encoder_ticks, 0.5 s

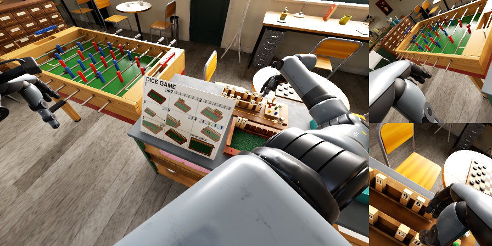R joints -21 66 29 76 67 -70 32, 341 -746 113, 0 36 -93, 52 -80 -31, 34, tips 17 21 123, 26 72 125, 6 72 125, -13 40 67. L joints 60 65 -39 134 61 -97 72, 516 123 354, 0 0 -100, -100 0 0, 96, tips 17 13 122, 29 -106 123, 6 -107 125, -18 -107 121. Torso joints 720. Base. Head -34 54. Camera 111 -41 625, 49 -33 -81, -56 -83 0
1808,2800,2380,2915,2813,1248,2410,34,17,21,123,26,72,125,6,72,125,-13,40,67,2732,2787,1604,3573,2744,941,2871,96,17,13,122,29,-106,123,6,-107,125,-18,-107,121,720,0,0,2048,1661,2663

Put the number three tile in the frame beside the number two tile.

2054,2838,2209,2616,2814,1298,2278,34,17,21,123,26,71,124,6,72,125,-13,40,66,2731,2788,1605,3575,2745,940,2872,96,17,13,122,29,-106,123,6,-107,125,-18,-107,121,720,0,0,2048,1661,2662
